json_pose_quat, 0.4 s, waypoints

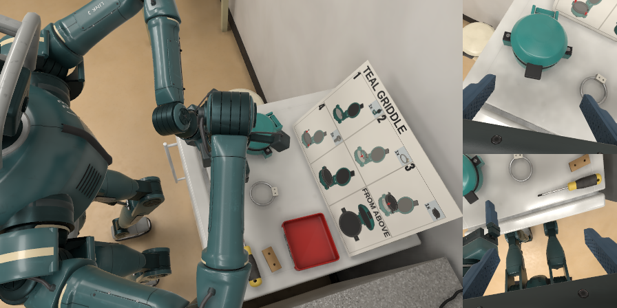R 399 -119 1154, 0 0 -100, 0 -100 0, 110. L 429 45 998, 55 15 -82, 28 -96 1, 110. Base. Camera 329 -354 1743, 14 41 -90, 97 -23 4
{"right": {"position": [0.399, -0.119, 1.154], "rotation": [0.000, -1.000, 0.000, 0.000], "gripper": 0.110}, "left": {"position": [0.429, 0.045, 0.998], "rotation": [0.039, -0.944, -0.135, -0.298], "gripper": 0.110}, "base": [0.000, 0.000, 0.000]}

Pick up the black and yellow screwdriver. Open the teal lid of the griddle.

{"right": {"position": [0.410, -0.153, 1.090], "rotation": [-0.001, -0.975, 0.222, 0.000], "gripper": 0.061}, "left": {"position": [0.440, 0.051, 0.975], "rotation": [0.040, -0.944, -0.139, -0.298], "gripper": 0.056}}
